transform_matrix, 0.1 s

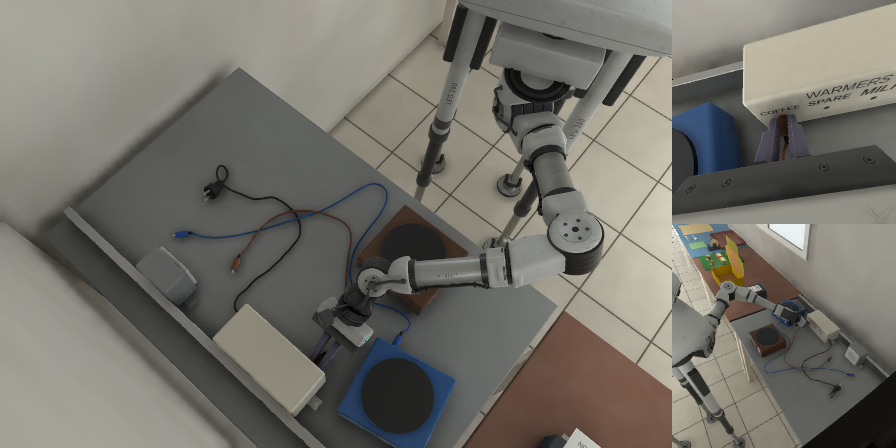R 863 -239 48, 70 -27 -66, -36 -93 0, 12. Base. Camera 1054 -127 1247, -37 -14 -92, -34 94 -1
matrix: 0.611 -0.365 0.703 0.863 -0.241 -0.931 -0.274 -0.239 0.754 -0.002 -0.657 0.048; gripper: 0.012
base: 0.000 0.000 0.000

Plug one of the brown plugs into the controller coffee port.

matrix: 0.609 -0.365 0.704 0.863 -0.240 -0.931 -0.275 -0.240 0.756 -0.001 -0.655 0.049; gripper: 0.024
